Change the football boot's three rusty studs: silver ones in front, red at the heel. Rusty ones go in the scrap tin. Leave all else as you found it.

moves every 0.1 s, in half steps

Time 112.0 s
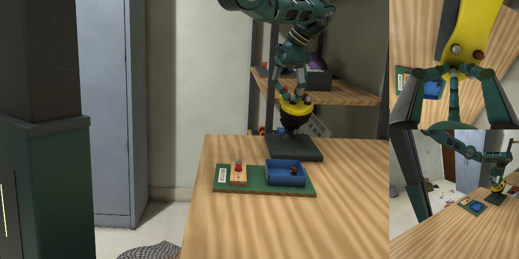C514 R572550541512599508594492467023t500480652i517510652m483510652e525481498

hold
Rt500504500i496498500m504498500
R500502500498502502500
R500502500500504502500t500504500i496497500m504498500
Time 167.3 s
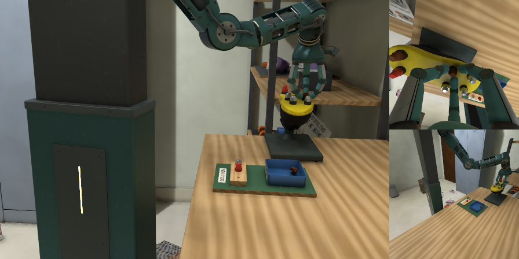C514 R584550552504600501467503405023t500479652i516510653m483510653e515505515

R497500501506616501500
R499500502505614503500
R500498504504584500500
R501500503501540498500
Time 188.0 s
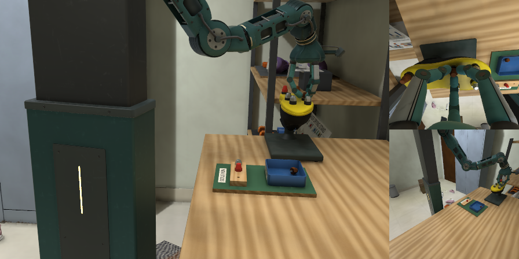C514 R583549552504600502441504419013t500484653i512507652m487508652e509509516

R501500498496386498500t500512494i486492492m514492492
R501500498496384498500i487493492m512493493
R501498498496384498500t500511495
R498498499495382497500i488493493
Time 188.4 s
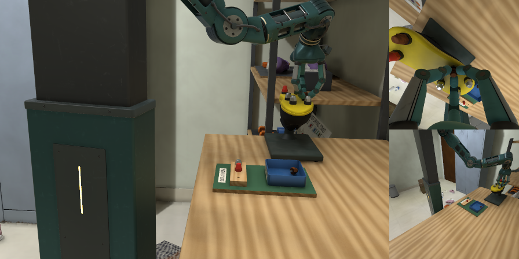C514 R584549552505600502518501402012t500485652i511507652m488507652e519501516

R499498497495382497500
R499498497495384497500
R501498498494390499500
R498498499496420500500
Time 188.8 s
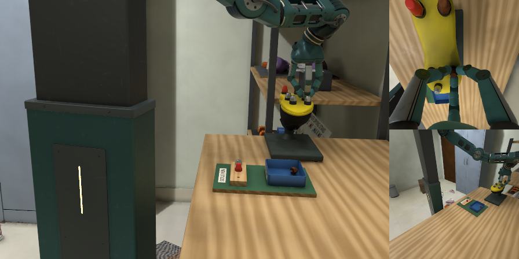C514 R584549552505600502583497444012t500485652i511507652m487507652e532485521

R499498497497462501500
hold
hold
R499498497t500509495i489492493m510493494
R499498497501504498500t500504498i495496497m505497498
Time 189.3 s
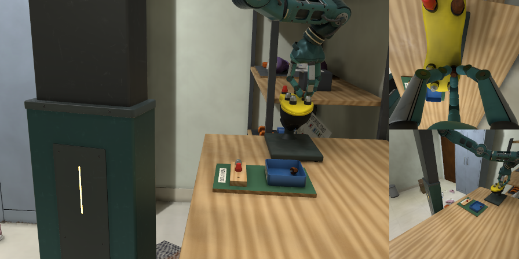C514 R584549552504600502588498452012t500485652i512507652m488507652e535479523

R499498497501506498500t500499500i499500500m499500500
R499498497500514500500t500499500i501500500
R499498497502548501500t500498500i501501500m498501500
R501500498504588502500t500498500i501501499m498501500
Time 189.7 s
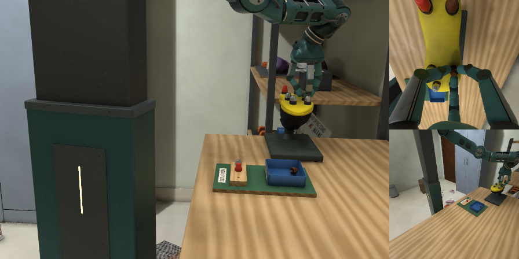C514 R584549552504600502580498439015t500483652i513508653m486508652e532484521

R498500499504612502500t500498500i502501500m497502500
R498500499505618503500t500498500m498501500
R497500501506616501500i502501500
R498500499506616501500
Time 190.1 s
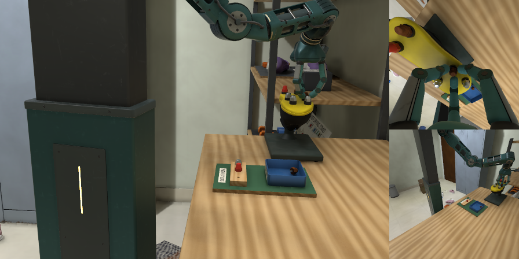C514 R584549552504600502512501401020t500480652i515509653m484509652e520500516

R499500502505616503500
R499500502505616503500i502501500m499500500
R499500502504616502500
R499500502504608500500
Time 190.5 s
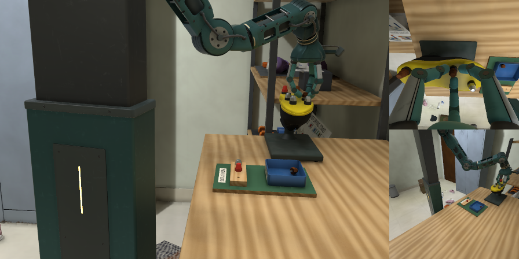C514 R584549552504600502436504424022t500480652i517510652m484509652e510509516

R498500504504570500500
R499500502503528499500
R500500500500506500500m499500500
hold
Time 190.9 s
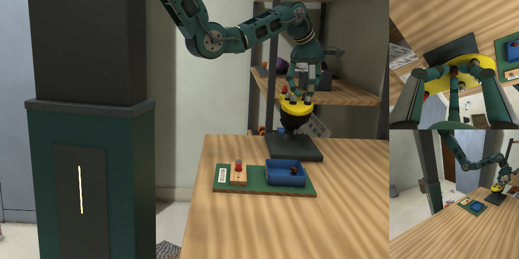C514 R584549552505600503415505448023t500480652i517510653m483510652e507510517

hold
R498500499500498500500t500502500i497499500m502499500
R498502499497496501500t500505500i496497500m504498500
hold
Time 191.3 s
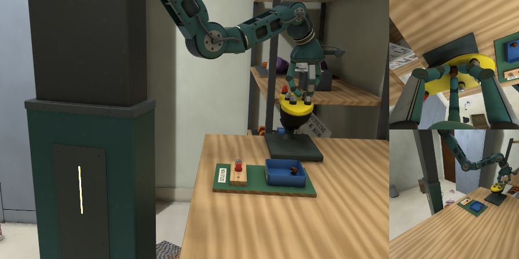C514 R583549552504600502415505447020t500482652i516509653m484509652e507510517

R499500502500490500500t500505500i495497500m504498500
R500500500498454499500t500499500i495497500m499500500
R498502499496414498500i495497500
R500502500496394498500t500504498i496498498m504498498
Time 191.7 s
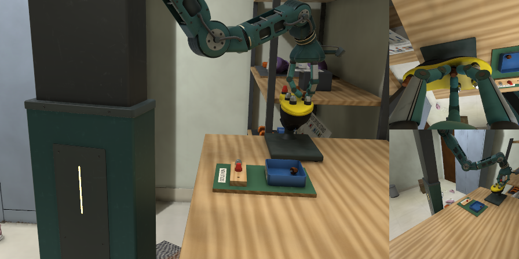C514 R583549552504600501436504424016t500482653i512507654m485509653e509509516

R500500500496390498500t500510496i492495495m510494496
R500500500496388500500t500515493i488493491m515492492
R500500500496388498500t500514494i488492492m513492493
R500498500496388498500m512493493
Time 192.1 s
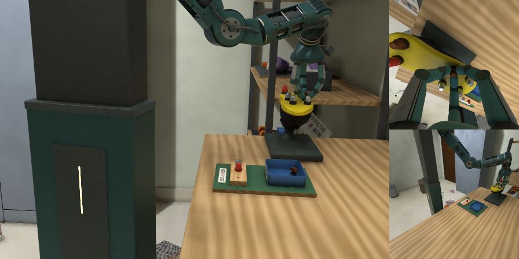C514 R584550552504600502508501400012t500484652i511507652m487507652e519501516

R498498499496396498500t500512495
R498498499498432499500i488492492
hold
R498498499498496499500
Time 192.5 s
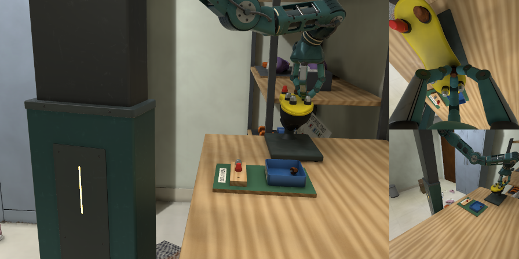C514 R584550552504600503555500416012t500485652i512507652m488507652e527493518

Ri487491492m511493494
hold
Rt500509496i490493494m508494495
R498498499500502500500t500503499i497498498m503498499
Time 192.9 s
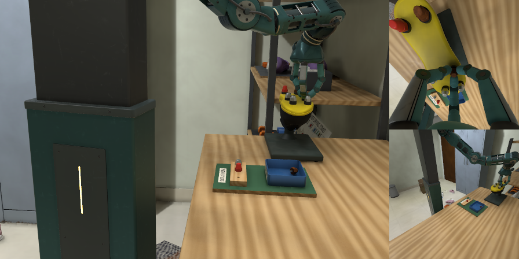C514 R583549552504600502555499416012t500485652i512507652m488507652e527492518

Rt500499500i501500500m499500500
R499498497500504500500t500499500i501501500m499501500
R501498498500512500500t500498500i501501500m498501500
R501498498502548501500t500498500i501501500m498501500
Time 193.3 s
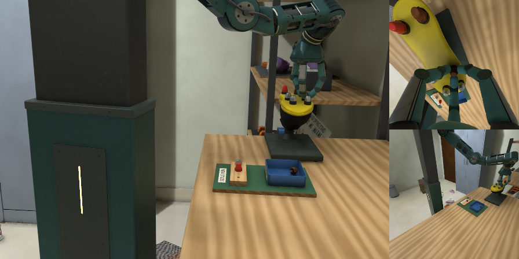C514 R583549552504600502549499413017t500483653i514508653m486508652e527493518

R500500500504588502500t500497500i502501500m498501500
R498500499505610503500
R497500501506614501500
R497500501504616500500t500500499i502501499m499501500
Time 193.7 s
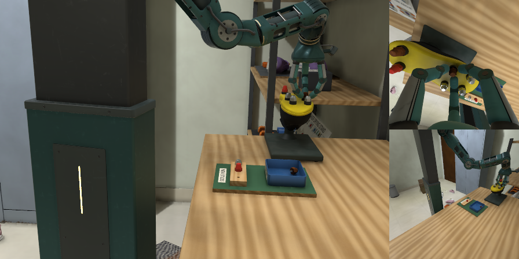C514 R583549552504600502475503403021t500480653i516509653m485509652e516504515

R499500502504608500500
R501498503504570500500i501501500
Rm499501500
hold
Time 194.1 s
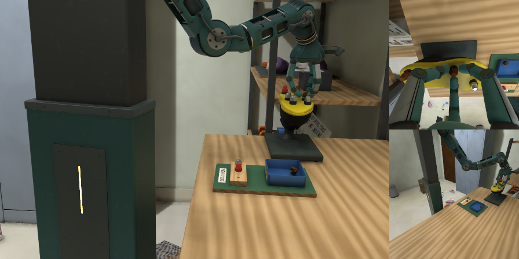C514 R584549552505600502438505422022t500480652i517510653m484510652e510509516

Rm499501501
hold
hold
R497500501
hold
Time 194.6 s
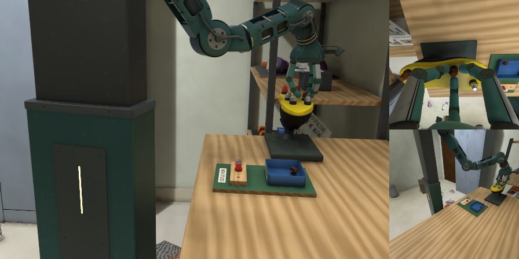C514 R583549552505600502438505421023t500480652i517510653m482510653e510509516

hold
hold
Rt500504501i495497500m505497500
R500502500500498500500
Rt500505500i495497500m505497500
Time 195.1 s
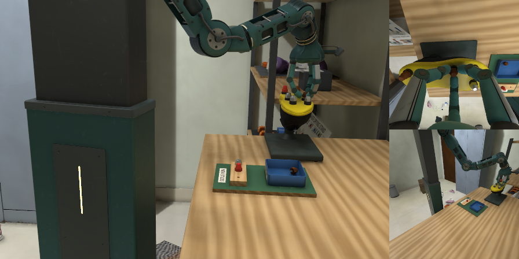C514 R583549552505600502439505421016t500483653i514508653m486508653e509509516

R500500500500496500500t500506500i495497500m505497500
Rt500501499i495497499m501499499
R498502499500490500500t500505498i494497497m506497497
R498502499497460501500t500509495i490494493m511494493
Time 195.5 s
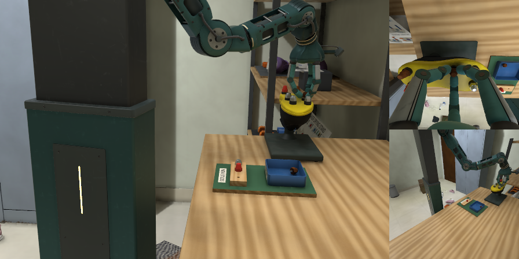C514 R583549552505600502444504417013t500484653i512507653m487507653e510509516

R500502500496428500500
R500500500496410498500i490494494
R498498499496406498500t500510495i489493494m511493494
R498498499496404498500t500511495i487492493m512493493
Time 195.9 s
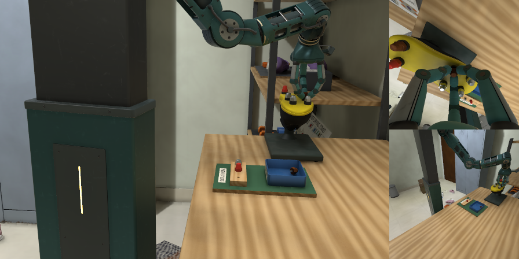C514 R583549552505600502503501400011t500485652i512507652m488507652e517503515

R500496500496410498500i486492492m513492493
R500494500498442499500
R498494499498476499500
R498496499500494500500i487492492
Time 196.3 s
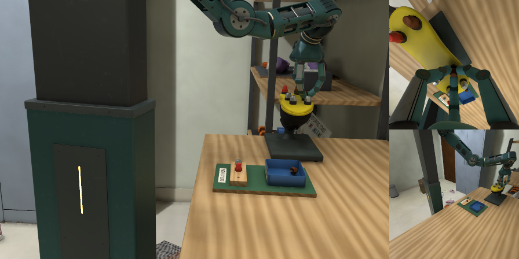C514 R583549552505600502537500407011t500485652i511507652m488507652e524497517

R500496500
hold
hold
hold
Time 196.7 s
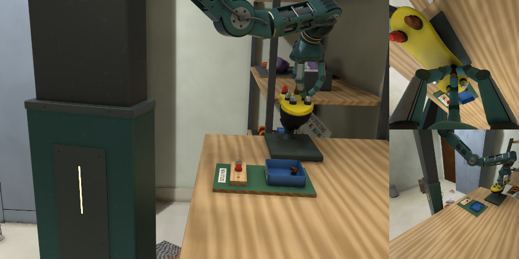C514 R583548552505600502538500407011t500485652i511507652m488507652e524496517

hold
R498482499501516498500
R498464499504534496500
R494452490505548494500
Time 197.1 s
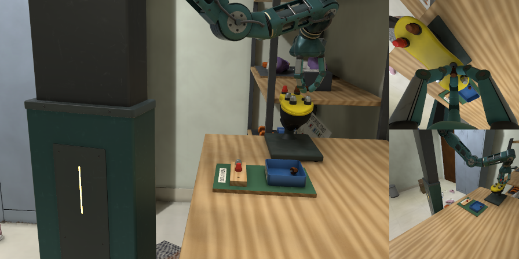C514 R583544552507600503523501403011t500485652i511507652m488507652e522499516

R488454476506556492500
R476466445507564490500
R464480415510572489500
R456488397510576489500
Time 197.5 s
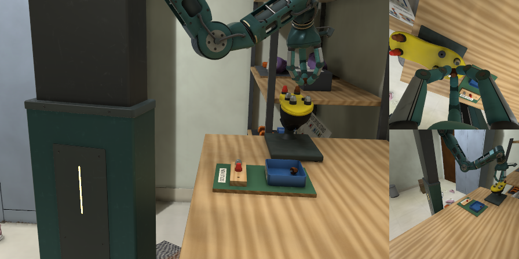C514 R578537539515599504477508403011t500485652i511507652m488507652e510510510

R453490393513576488500
R453490393513576488500
R455494394514574489500
R457510398513570491500
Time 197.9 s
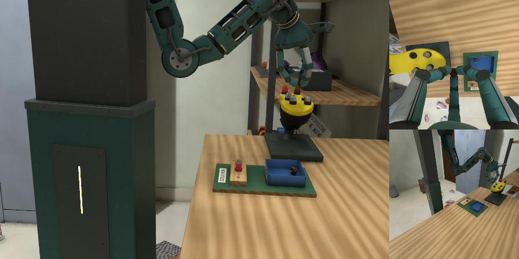C514 R569536517525597504432520429011t500485652i511507652m488507652e491520501

R459530403513564493500
R466556416508550497500
R472578430505536503500
R480596445502524505500
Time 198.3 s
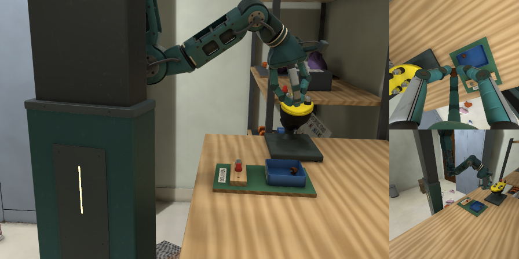C514 R562548501526596501413524456011t500485652i511507652m488507652e474524499

R483604453499516506500
R484602461498512508500
R486594466498510508500
R489572472499508506500
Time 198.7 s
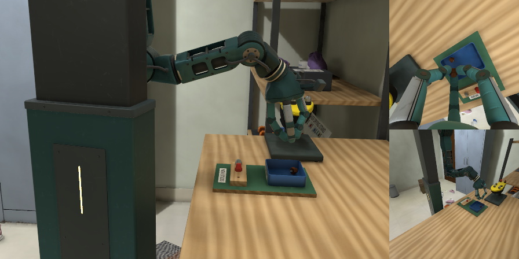C514 R559568493521598499409519464011t500485652i511507652m488507652e467525499

R492548480
R496524489500502500500
R497510496
R500502500
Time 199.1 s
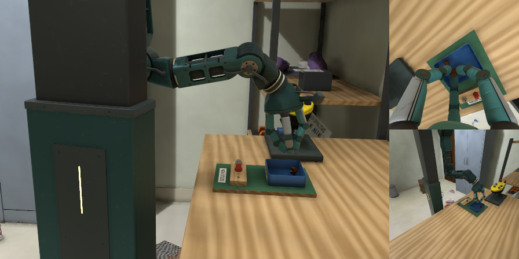C514 R558573491521598498408519465011t500485652i511507652m488507652e466525499

hold
Rt500512494i488492492m513491492
Ri488491492m513491492
Ri488492492m513491492
Ri488491492m513491492
Ri488491493m513491493
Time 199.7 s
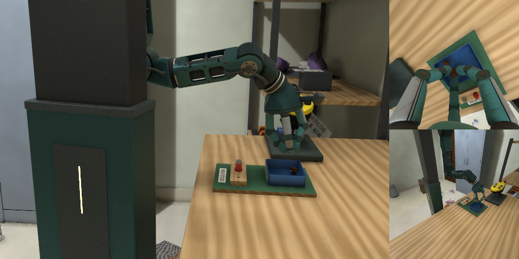C514 R558573491521598498408519465011t500485652i511507652m488507652e466525499

Ri488491493m512491493
R500512500i488491493m512491493
R501532498500502500500i488491492m513491492
R502548496i488491492m513491492
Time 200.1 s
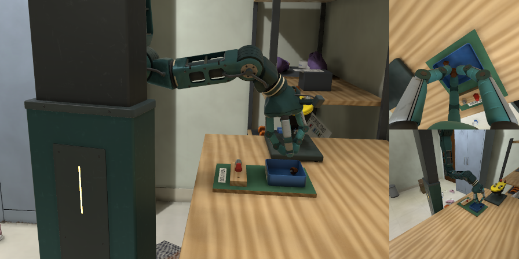C514 R559576491521598498408519466011t500485652i512507652m488507652e466525499

R499552497i488491492m513491492
R501546498i488491492m513491492
R500538500i488491492m513491492
R500526500i488491493m513491493
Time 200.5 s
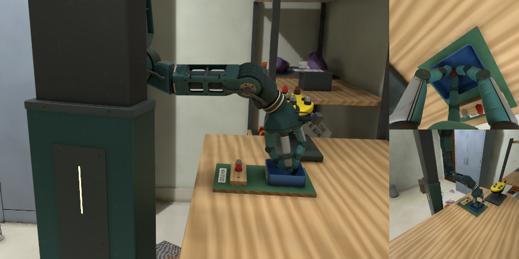C514 R559585490520598498408519466011t500485652i511507652m488507652e466525499

Ri488491493m512491492
R500502500i488491493m513491492
Ri488491492m513491492
Ri488491492m512491492
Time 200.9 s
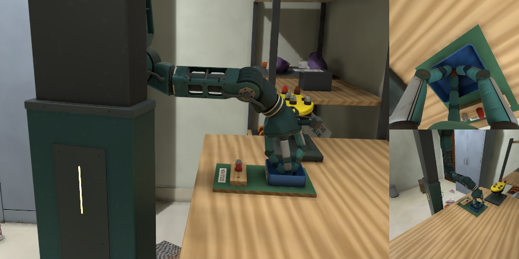C514 R559587490521598498408519466011t500485652i512507652m488507652e466525499

Ri488491492m512491492
Ri488491493m512491493
R502500501i488491493m512491493
Ri488491493m512491493
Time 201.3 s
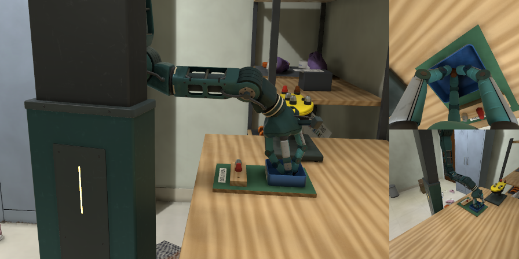C514 R559587490521598498408519466011t500485652i512507652m488507652e467525499

Ri488491492m512491492
Ri488491492m512491492
Ri488491492m512491492
Rt500509496i491493495m509493495
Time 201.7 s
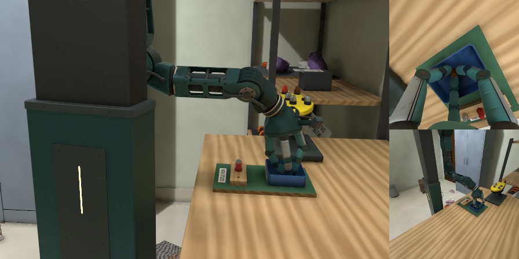C514 R559587491521598498408519466011t500485652i511507652m488507652e467525499

R501498498t500503499i497498499m503498499
R501498498498498499500t500499500i501500500m499500500
Rt500499500i501501500
R499496502499496502500t500498499i501501499m499501499
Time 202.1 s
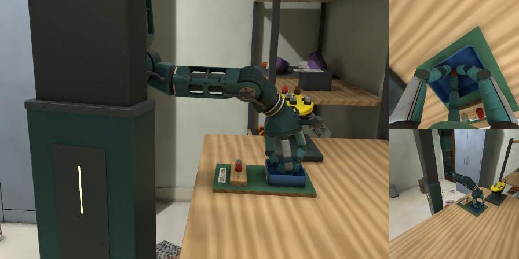C514 R559587490521598498408519465015t500483653i513507653m487508653e467525499

R499478502500498504500t500498499i502501499m498501499
R497458501500500504500t500496500i503502500m497502500
R485450508498490508500t500497500
R467454517496474512500t500499500
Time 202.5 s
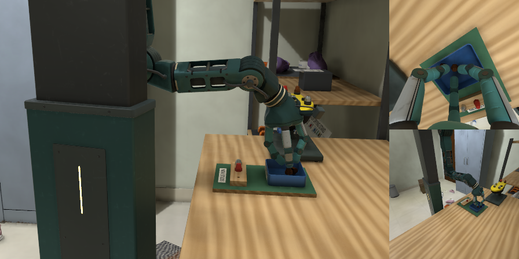C514 R558580491518598498409515462021t500480652i515509652m484509652e467525499

R448472528495458513500i502501500m498501500
R434490534495448513500
R427502537495442513500
R430504536497440514500
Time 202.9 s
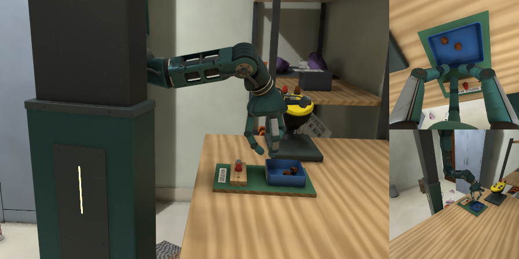C514 R545576497509600498426506433023t500480652i517510652m483510652e462525500

R430504536500440513500
R434502534500444513500
R446504527499456511500
R466502519501470507500
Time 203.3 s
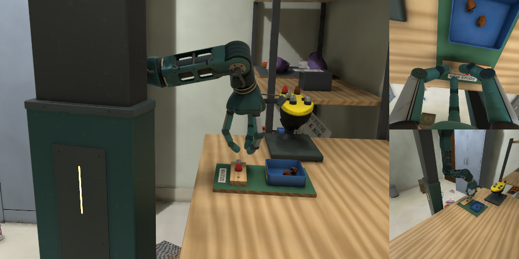C514 R532577504501600499456500410023t500480652i517510652m482510652e458525500

R482502509503484504500
hold
R500500500499500502500
hold
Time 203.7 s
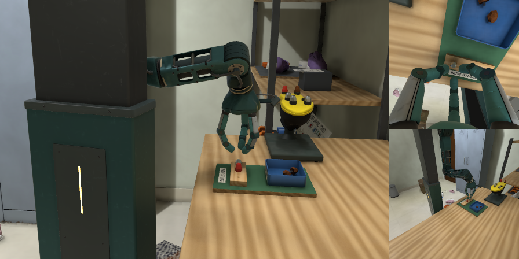C514 R529577505500600500463500407023t500480652i517510652m482510652e458525500

R500500500
hold
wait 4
Rt500496501i503502501m497502501
Rt500481505i516509505m484509505
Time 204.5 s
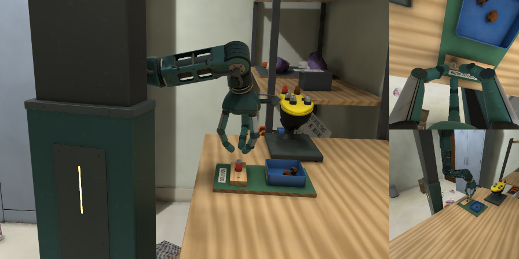C514 R529577505500600500462499407024t500480652i518510652m482510652e458525500

Rt500460506i536521506m464521506
Rt500449501i548528500m452527500
Rt500455495i542524495m459524495
Rt500472494
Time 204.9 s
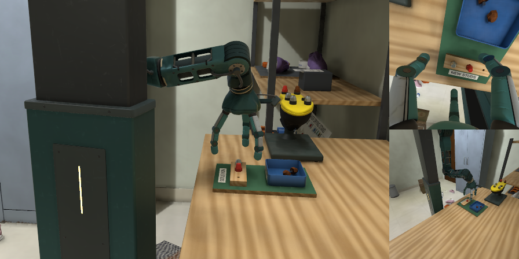C514 R529577505500600500462499407126t500429656i562536656m438536656e458525500

hold
Rt500495499
hold
hold
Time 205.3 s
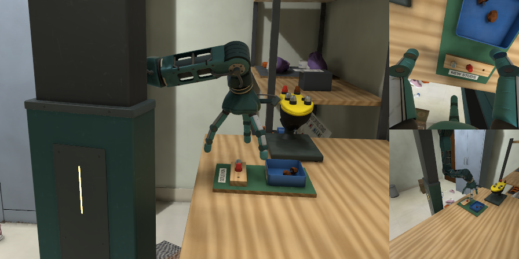C514 R529577505500600500462499407148t500415653i573542652m428542652e458525500

hold
R498502499500498500500t500508500i495497500m505497500
R498502499500496500500t500513500i490494500m510494500
R500502500500496500500i489494500m511494500
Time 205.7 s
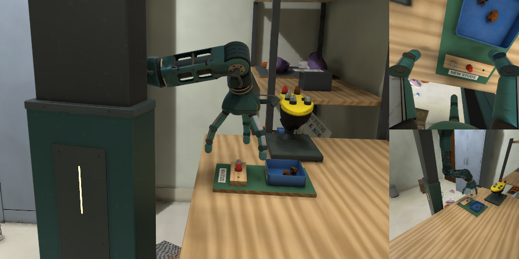C514 R529578505499600500464499407139t500422653i568539653m432539653e458525500

R502502501500496500500t500509500i490494500m510494500
R499502502500496500500t500506500i490494500m510494500
R499502502500496500500t500505500i490494500m510494500
R500502500500496500500t500505500i490494500m510494500
